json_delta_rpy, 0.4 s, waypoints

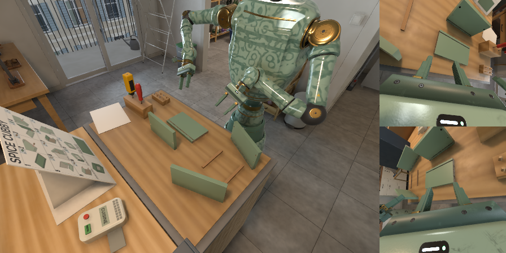R 378 -256 153, 65 49 -59, 14 -83 -53, 50. L 378 27 151, 64 -28 -71, 1 -93 38, 50. Base. Camera 981 451 704, -49 -54 -68, -73 68 -1

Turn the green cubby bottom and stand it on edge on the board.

{"right": {"position": {"x": 38.0, "y": 32.2, "z": -56.3}, "rotation": {"roll": 0.0, "pitch": 0.2, "yaw": 0.7}}, "left": {"position": {"x": 42.9, "y": -18.4, "z": -57.2}}}
